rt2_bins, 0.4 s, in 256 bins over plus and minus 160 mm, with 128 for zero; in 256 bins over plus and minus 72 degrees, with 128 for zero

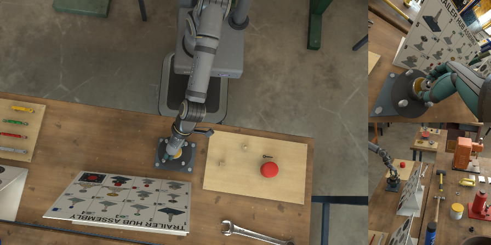R 537 -59 125, -2 1 -100, 84 -55 -2, 33, tips 13 16 104, 17 62 105, 4 62 105. Base. Camera 685 -26 1172, -23 -1 -97, -8 100 1

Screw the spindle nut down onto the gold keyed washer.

0 128 127 128 128 128 195 149 128 128 128 128 128 128 128 128 128 128 128 128
